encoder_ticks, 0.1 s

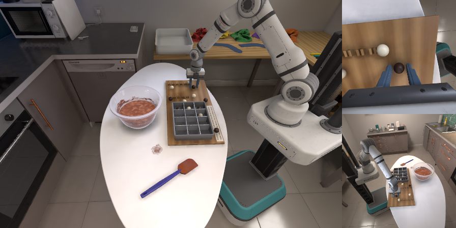R joints 69 43 104 1 34 44, 254 -497 32, 0 1 -100, -92 40 0, 34. Torso joints 532. Base. Camera 818 307 688, -32 -65 -69, -90 44 1
2831,2532,3227,2055,2440,2551,34,532,0,0,2048

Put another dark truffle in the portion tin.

2831,2532,3227,2055,2439,2551,32,532,0,0,2048
